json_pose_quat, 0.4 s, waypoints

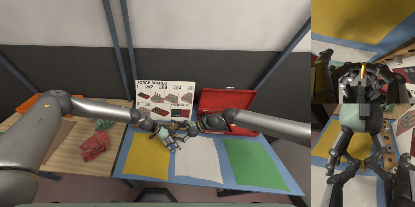R 452 -128 74, 2 74 -67, 99 6 9, 16, tips 0 -18 145, 23 93 137, 0 16 147, -23 96 135. L 450 -112 50, 2 -70 -71, 100 7 -3, 8, tips 0 15 129, 23 -78 145, 0 -10 131, -23 -78 145. Base. Head 0 45. Camera 137 -2 669, 70 0 -71, 0 -100 0
{"right": {"position": [0.452, -0.128, 0.074], "rotation": [0.262, -0.614, -0.678, -0.306], "gripper": 0.016, "thumb": [0.000, -0.018, 0.145], "index": [0.023, 0.093, 0.137], "middle": [0.000, 0.016, 0.147], "ring": [-0.023, 0.096, 0.135]}, "left": {"position": [0.450, -0.112, 0.050], "rotation": [0.268, 0.628, 0.679, -0.270], "gripper": 0.008, "thumb": [0.000, 0.015, 0.129], "index": [0.023, -0.078, 0.145], "middle": [0.000, -0.010, 0.131], "ring": [-0.023, -0.078, 0.145]}, "base": [0.000, 0.000, 0.000], "head": [0.000, 0.785]}

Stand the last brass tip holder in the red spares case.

{"right": {"gripper": 0.000, "thumb": [0.000, -0.012, 0.145], "index": [0.023, 0.102, 0.129], "middle": [0.000, 0.009, 0.147], "ring": [-0.023, 0.102, 0.130]}, "left": {"gripper": 0.000, "thumb": [0.000, 0.010, 0.127], "index": [0.023, -0.079, 0.144], "middle": [0.000, -0.004, 0.127]}}
